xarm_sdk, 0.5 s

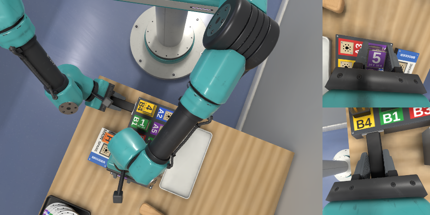R 561 -124 23, 14 71 -69, 98 -20 0, 30. L 789 -57 74, 50 -10 -86, -20 -98 0, 35. Camera 652 43 878, -11 -2 -99, -15 99 0
right.set_servo_cartesian([561.1, -123.8, 23.3, -179.9, -46.5, 78.4])
right.set_gripper_position(271)
left.set_servo_cartesian([789.3, -57.2, 74.0, 179.9, -30.8, -11.3])
left.set_gripper_position(314)

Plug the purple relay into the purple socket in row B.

right.set_servo_cartesian([560.9, -123.7, 23.4, -179.5, -46.4, 78.2])
right.set_gripper_position(4)
left.set_servo_cartesian([789.2, -57.2, 55.9, 179.9, -30.8, -11.3])
left.set_gripper_position(0)
